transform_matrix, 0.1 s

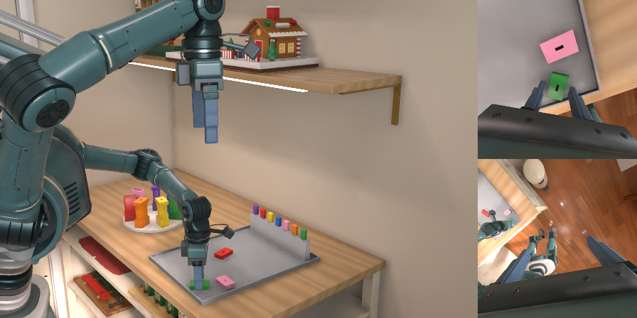R 388 -283 540, 0 0 -100, 0 -100 0, 110. L 425 92 28, 0 0 -100, -24 -97 0, 44. Base. Camera 245 -1128 737, 23 93 -28, 97 -24 -1
right matrix: 1.000 0.000 0.000 0.388 0.000 -1.000 0.000 -0.283 0.000 0.000 -1.000 0.540; gripper: 0.110
left matrix: 0.971 -0.239 -0.001 0.425 -0.239 -0.971 0.004 0.092 -0.002 -0.004 -1.000 0.028; gripper: 0.044
base: 0.000 0.000 0.000

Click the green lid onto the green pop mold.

right matrix: 1.000 -0.001 0.000 0.388 -0.001 -1.000 0.000 -0.283 0.000 0.000 -1.000 0.540
left matrix: 0.971 -0.239 0.000 0.425 -0.239 -0.971 0.003 0.092 -0.001 -0.003 -1.000 0.020
